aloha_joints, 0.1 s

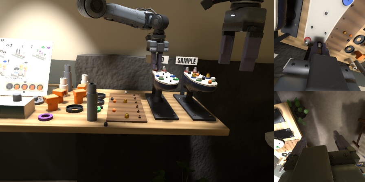R joints 20 -6 -16 82 0 -103 17, 525 -100 286, 0 0 -100, 0 -100 0, 94. L joints 10 11 30 74 -70 -86 -38, 427 427 182, 0 0 -100, -97 -23 0, 17. Torso joints 710. Base. Camera 239 -600 345, 10 96 -27, 99 -8 6
[0.181, 0.187, 0.528, 1.300, -1.230, -1.499, -0.663, 0.18, 0.341, -0.101, -0.272, 1.437, -0.007, -1.792, 0.296, 1.00, 0.710, 0.000, 0.000, 0.000]

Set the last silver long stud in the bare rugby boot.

[0.176, 0.187, 0.525, 1.301, -1.219, -1.494, -1.132, 0.11, 0.339, -0.100, -0.272, 1.437, -0.007, -1.791, 0.296, 1.00, 0.710, 0.000, 0.000, 0.000]
